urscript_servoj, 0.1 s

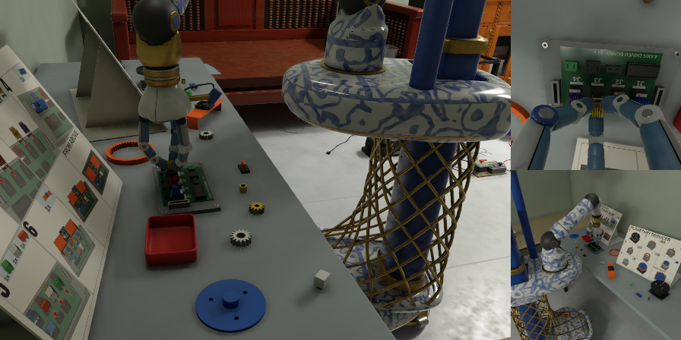R joints -15 57 41 88 -43 54 -11, 447 344 55, -3 -2 -100, 16 99 -2, 10, tips 0 -11 147, 13 8 147, -11 7 146. Torso joints 504. Base. Camera 290 1082 427, 0 -89 -46, -100 -1 3
servoj([-0.2616, 0.9947, 0.7139, 1.5328, -0.7422, 0.9381, -0.1846])
rq_move(237)
set_thumb([0.000, -0.011, 0.147])
set_index([0.013, 0.008, 0.147])
set_middle([-0.011, 0.007, 0.146])
set_torso([0.504])
set_base([0.000, 0.000, 0.0000])

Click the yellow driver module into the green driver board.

servoj([-0.2634, 1.0001, 0.7059, 1.5394, -0.7487, 0.9204, -0.1754])
rq_move(255)
set_thumb([0.000, -0.004, 0.143])
set_index([0.003, 0.000, 0.141])
set_middle([-0.004, 0.004, 0.142])
